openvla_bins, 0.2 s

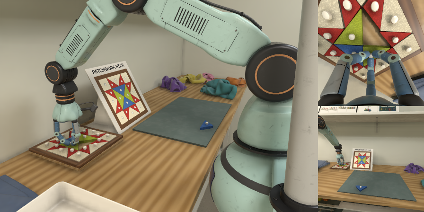R -315 126 793, -1 94 33, -14 33 -93, 8, tips 0 -12 146, 10 6 146, -10 5 146. Base. Camera 419, 1 -95 -33

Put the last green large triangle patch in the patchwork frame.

128 128 128 128 128 128 23 128 122 129 137 132 131 120 133 132 128 128 128
